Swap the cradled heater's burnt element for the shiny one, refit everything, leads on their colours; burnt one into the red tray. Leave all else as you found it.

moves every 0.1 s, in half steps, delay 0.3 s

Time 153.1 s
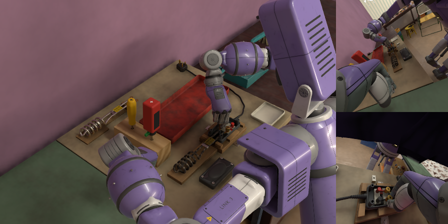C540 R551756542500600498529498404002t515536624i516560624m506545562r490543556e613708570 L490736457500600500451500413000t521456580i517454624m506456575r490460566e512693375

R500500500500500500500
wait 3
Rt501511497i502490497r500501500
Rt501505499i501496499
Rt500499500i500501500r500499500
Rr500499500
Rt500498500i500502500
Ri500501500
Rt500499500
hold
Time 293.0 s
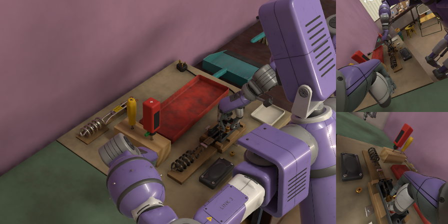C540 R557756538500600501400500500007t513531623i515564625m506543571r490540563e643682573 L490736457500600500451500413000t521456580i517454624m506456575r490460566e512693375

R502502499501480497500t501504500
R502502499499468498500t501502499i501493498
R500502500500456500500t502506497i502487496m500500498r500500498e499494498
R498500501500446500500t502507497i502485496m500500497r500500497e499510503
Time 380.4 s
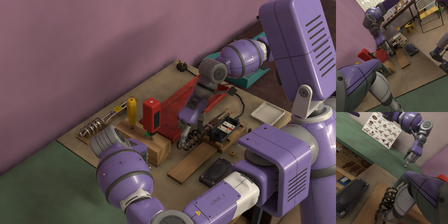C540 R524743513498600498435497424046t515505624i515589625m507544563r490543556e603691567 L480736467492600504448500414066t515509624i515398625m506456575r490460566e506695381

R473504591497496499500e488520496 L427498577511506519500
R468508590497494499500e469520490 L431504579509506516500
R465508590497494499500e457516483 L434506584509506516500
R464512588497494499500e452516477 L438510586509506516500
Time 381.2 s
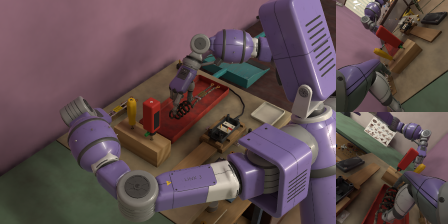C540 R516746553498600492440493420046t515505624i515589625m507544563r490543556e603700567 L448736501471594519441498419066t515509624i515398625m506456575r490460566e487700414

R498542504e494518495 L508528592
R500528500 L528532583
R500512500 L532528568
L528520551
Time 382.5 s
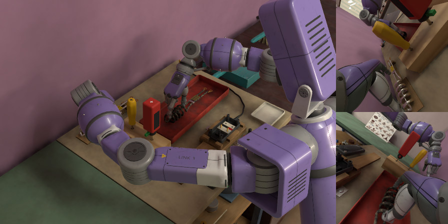C540 R513758561498600492441493419046t515505624i515589625m507544563r490543556e593707560 L446746536464590524439497421066t515509624i515398625m506456575r490460566e485705446

hold
hold
hold
hold
hold
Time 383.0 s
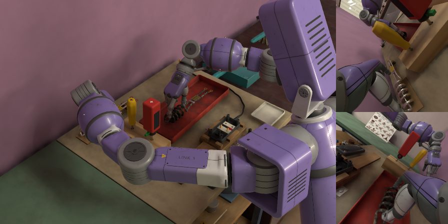C540 R513758561498600492441493419046t516505625i515589625m507544563r490543556e593707560 L446746536464590524439497421066t515509624i515398625m506456575r490460566e485705446

R499500498t501513500i501487500 L493516505
Rt500501500i500499500 L486532512
R500500500t500499500i500501500 L483540514
Rt500499500i500501500 L485538513
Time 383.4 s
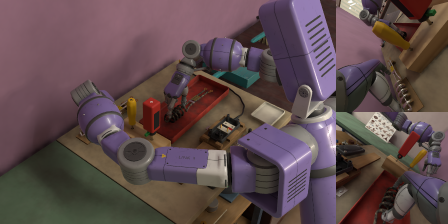C540 R513758561498600492441493419047t516505625i515589625m507544563r490543556e593707560 L446746536464590525439497421066t515509624i515398625m506456575r490460566e485705446

Rt500499500i500501500 L485538513
R500496500t500498500i500502500 L486536512
R500478500t500492500i500508500m500499504r500499503 L492522506
R500456500t500487499i500510500m500499507r500498506
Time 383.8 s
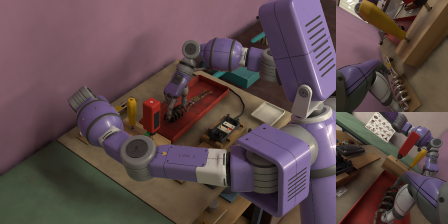C540 R513758561498600492441493419050t516503624i515591625m507544563r490543556e593707560 L442754539464590525438497421066t515509624i515398625m506456575r490460566e487709451

R504430499t500490499m500499508r500497507 L499500498
R513416501500502500500t499496500m500500506r500499506
R546438510502512499500m499500504r500500504e568466538
R582474516502522499500m499500503e614480555
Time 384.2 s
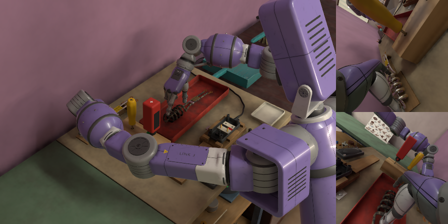C540 R513752561498600493441493419064t515493624i515601625m507543568r490541560e593705561 L441758540464590525438497421066t515509624i515398625m506456575r490460566e488710456

R606492519502526499500t500501500e640490552
R612498518501528497500e641494536
R612502518502528496500e636494521
R615502518502528496500e632494508
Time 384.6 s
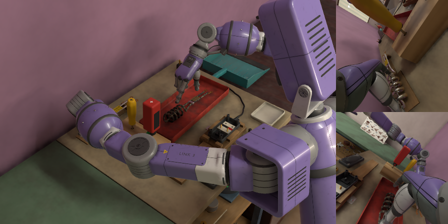C540 R525741564498600494433495426066t515491624i515602625m506543574r490541565e607698569 L441758540464590525439497421066t515509624i515398625m506456575r490460566e488710456

R615500518503528498500e630492495
R613502519503528498500e625494484
R607502518502528499500
R598502515501524497500
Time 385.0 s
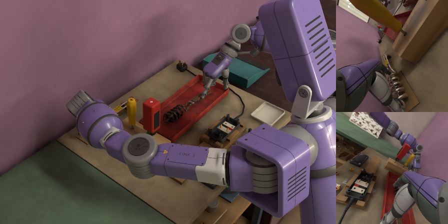C540 R550741568499600497418497442066t515492624i515602625m506543574r490541565e637696575 L441758540464590525439497421066t515509624i515398625m506456575r490460566e488711456

R582500514501520497500
R561500511501516497500
R533500506501508497500
R511500502
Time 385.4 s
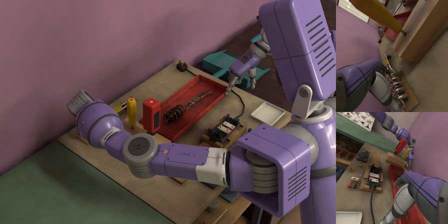C540 R572741572499600499409499460066t515491624i515602625m506543574r490541565e663696570 L441758540464590525439497421066t515509624i515398625m506456575r490460566e488711456

hold
hold
Rt500504501i500498501 Lt500497500i500502500
Rt500509501i500493501 Lt500493500i500505500
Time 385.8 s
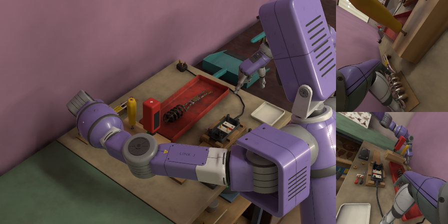C540 R578741574500600500407500465066t515491624i515602625m506543574r490541565e671696567 L441758540464590525439497421066t515509624i515398625m506456575r490460566e488710456

Rt500513500i500488500 Li500505500
Rt500511500 Lt500494500i500506500
Rt500509499 Lt500494500i500506500
Rt500511500i500495499 Lt500493500i500506500
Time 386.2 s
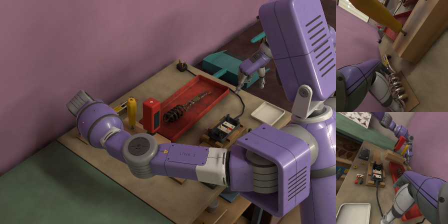C540 R578741574500600500407500464057t515497625i515596627m506543574r490541565e671696567 L441758540464590525439497421060t515504624i515402625m506456575r490460566e488710456

Rt500513500i500490500 Lt500493500i500506500
Rt500512500i500487500 Lt499498500i499502500
Rt500510500i500488500 Lt500492501i500509501m500500499r500500499
Rt500508500i500488500 Lt500483500i501517500m500500497r500500497
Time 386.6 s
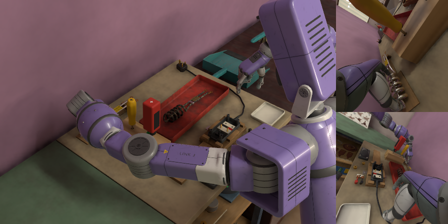C540 R578741574500600500407500464039t515511624i515587625m506543574r490541565e671696567 L441758540464590524439497421050t516497624i515409625m506456575r490460566e488710456

Rt500508500i500488500 Lt501475499i502524499
Rt500502500i500495500 Lm500500497r500500497
Rt501506499i501493499m500500499 Lt501475498i501523499m500500497r500500497
Rt500502500i500497500m500501500 Li501522499m500500497
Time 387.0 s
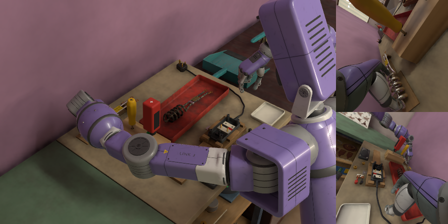C540 R578741574500600500407500464020t515523624i515572625m506543574r490541565e671696567 L441758540464590524439497421047t516496624i515411625m506456573r490460564e488711456

Rt500504500i500496500 Lm500500497r500500497
Rt500502500i500498500
Rt501511497i501489497m500500498r500500498 Lm500500497r500499497
Rt500501500i500499500m500500501r500500501
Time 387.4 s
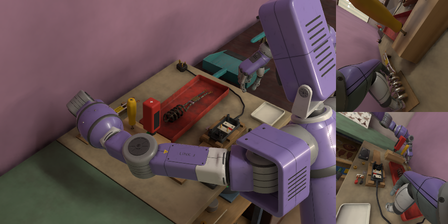C540 R578741574500600500407500464011t515528624i516565625m506543573r490541565e671696567 L441758540464590524439497421046t515495624i515412625m506456569r490460561e488711456

Rt501507498i501493498m500500499r500500499 Lm500500497r500499498
Rt499495502i499505502m500500502r500500502
Ri499504501 Lm500499497r500499498
hold
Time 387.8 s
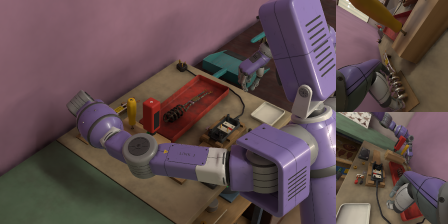C540 R578741574500600500407500464003t515533623i516560624m506544573r490541565e671696567 L441758540464590524439497421046t515495624i516412625m506456566r490459558e488711456

Rt500498500
hold
hold
hold
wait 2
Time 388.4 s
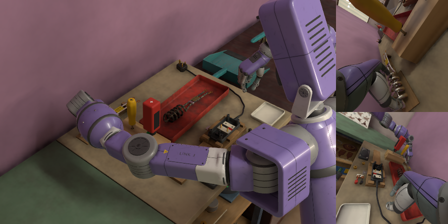C540 R578741574500600500407500464009t515530624i515563625m506544575r490541566e671696567 L441758540464590524439497421047t515495624i516412625m506455563r490458556e488711456

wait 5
L500496500
L500494500
L500492500
L501490502
L500486500
L500484500
L500480500
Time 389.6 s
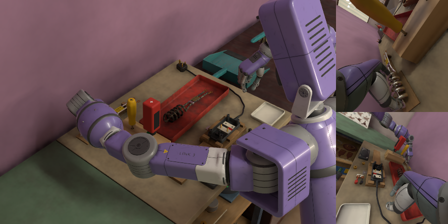C540 R578741574500600500407500464009t515530624i515563625m506544575r490541566e671696567 L441758540464590524439497421047t515495624i516412625m506455563r490458556e488710456

L502480499
L502478499
L500478500
L500474500
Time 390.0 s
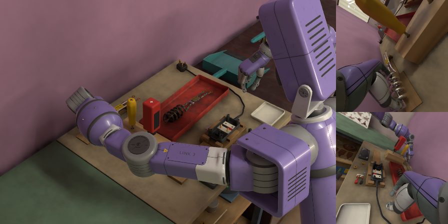C540 R578741574500600500407500464009t515530624i515563625m506544575r490541566e671696567 L441755540464590524439497421047t515495624i516412625m506455563r490458556e488709456

L500474500
L502482499
L503492501502500499500
L500498500
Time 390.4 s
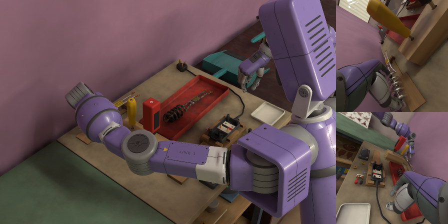C540 R578741574500600500407500464009t515530624i515563625m506544575r490541566e671696567 L441750540464590524439496421047t515495624i516412625m506455563r490458556e488707455

hold
hold
L504484499
L508464497t503476498r500499500
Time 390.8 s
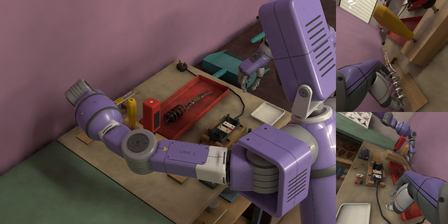C540 R578741574500600500407500464009t515530624i515563625m506544575r490541566e671696567 L441748540464590525439497421047t515495624i516412625m506455563r490458556e487706455

L510442493e494470480
L513426491503500501500
L515414490
L516406489
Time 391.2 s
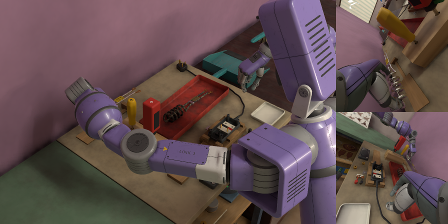C540 R578741574500600500407500464009t515530624i515563625m506544575r490541566e671696567 L441745540464590525439497421047t515495624i516412625m506455563r490458556e487705454

L518402490
L519400489503500501500
L519400489e503456491
L520402486e504452499
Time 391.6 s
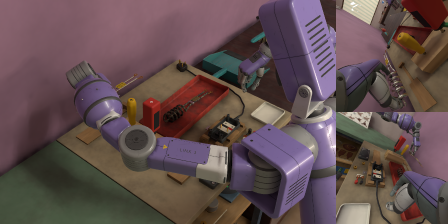C540 R578741574500600500407500464009t515530624i515563625m506544575r490541566e671696567 L444727538463589526439497421047t517495624i516412625m506455563r490457556e486697450

L536414485t500476498e504462485
Re500496500 L557436480502502499500
L578458475503504501500
L590482472502504499500
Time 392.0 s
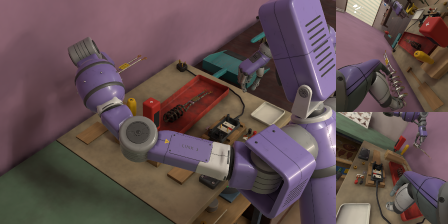C540 R578741574500600500407500464009t515530624i515563625m506544575r490541566e671696567 L448706535463589527439498421047t517495624i516412625m506455563r490457556e486688449

L593500472499504498500
L593498472501506497500
L597498472502506499500
L597498472502506499500
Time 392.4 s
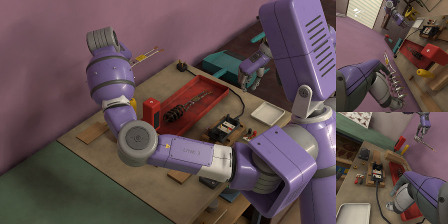C540 R578741574500600500407500464009t515530624i515563625m506544575r490541566e671696567 L464697530463589528437498422047t516495624i516412625m506455563r490457556e485685439

L598500473499506498500
L596504477499506498500e502494482
L590504479501506497500e503492486
L582502482501506497500e503490493
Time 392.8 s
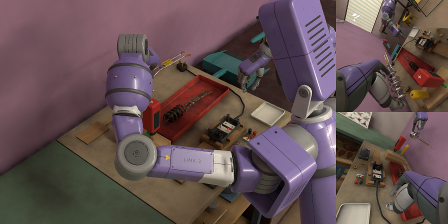C540 R578741574500600500407500464009t515530624i515563625m506544575r490541566e671696567 L485696525463588530434498425047t516495624i516412625m506455563r490457556e485687430

L566502486
L551502489
L530502494502502499500
hold
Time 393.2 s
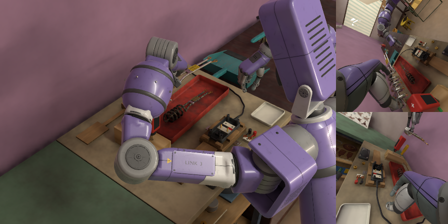C540 R578741574500600500407500464009t515530624i515563625m506544575r490541566e671696567 L505697521465589531431498427047t516495624i516412625m506455563r490457556e486686427

L502498499
hold
hold
B494498509
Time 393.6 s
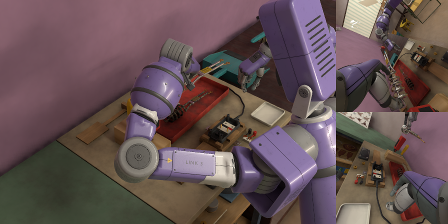C540 R578741574500600500407500464009t515530624i515563625m506544575r490541566e671696567 L512698519465588531430498428047t516495624i516412625m506455563r490457556e486685427

B482494525
B470489540
B466488544
L505496497500500500500 B471490537
B484494522
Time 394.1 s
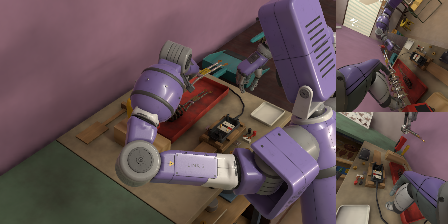C540 R576742571501600499408500461009t515530624i515563625m506544575r490541566e670696567 L511698515465589530433498426046t516495624i516412625m506455563r490457556e490685421

hold
hold
hold
hold
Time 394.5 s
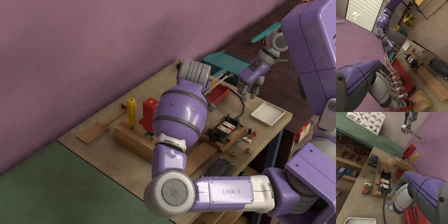C540 R576741560500600500412500452009t515530624i515563625m506544575r490541566e668696566 L518697496461588526441498419047t516495624i516412625m506455563r490457556e504685402

hold
hold
hold
L503514501
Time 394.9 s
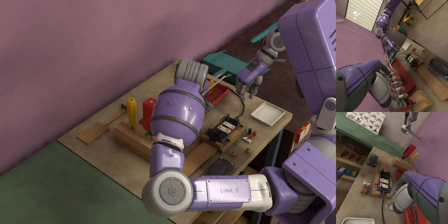C540 R575741561500600500412500452009t515530624i515563625m506544575r490541566e668696566 L517698497462589526441498419047t516495624i516412625m506455563r490457556e504685403

L507532500501500502500
L507550500
L507560500504502502500
L510570500504502502500
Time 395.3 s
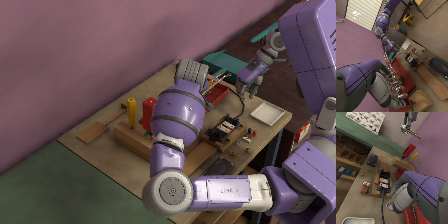C540 R575741561500600500412500452009t515530624i515563625m506544575r490541566e668696566 L517699498462589526441498419047t516495624i516412625m506455563r490457556e504685402

L513576501502502503500
L513580501502502503500
L511580502502502503500e503526486
L508578502e503520486
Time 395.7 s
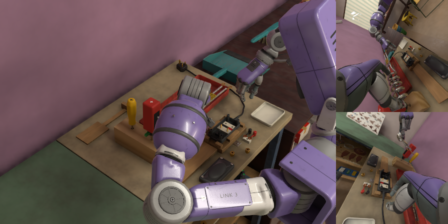C540 R575741560500600500412500452009t515530624i515563625m506544575r490541566e668696566 L519712498460588528440498420047t516495624i516412625m506455563r490457556e504691399

R499500498 L507578500503502501500
R488504489 L504572499503500501500
R471508476 L502564499
R457512466 L500552500
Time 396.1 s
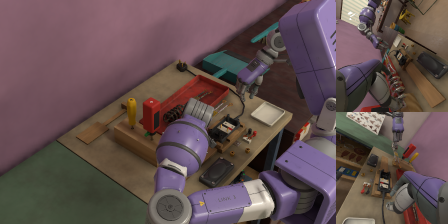C540 R575741560500600500412500452009t515530624i515563625m506544575r490541566e668696566 L521729498458586529439497420046t516495624i516412625m506455563r490457556e504697397

R451514461 L500540500
R457514462 L502528499
R467510469 L502520499
R481506484 L502510499
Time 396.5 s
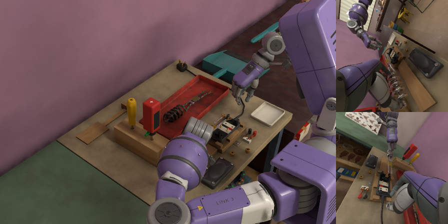C540 R570743556500600500412500452009t515530624i515563625m506544575r490541566e663696568 L521744498458586529440498420047t516495624i516412625m506455563r490457556e505702395

hold
hold
hold
hold
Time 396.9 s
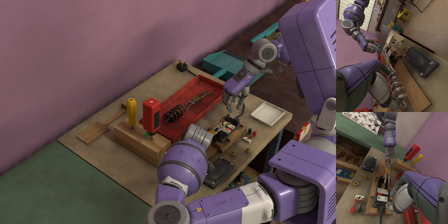C540 R563745550500600500412500452009t515530624i515563625m506544575r490541566e656697569 L521748498458586530440498420047t516495624i516412625m506455563r490457556e505704395

L497500499
L496502498
L497510499500500500500
L500516500
L502516499
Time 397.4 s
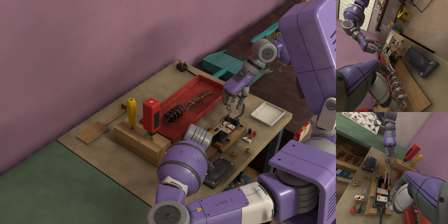C540 R563745550500600500412500452009t515530624i515563625m506544575r490541566e656697569 L521748498458586530439498420047t516495624i516412625m506455563r490457556e505704395

L500510500
L500504500
hold
hold
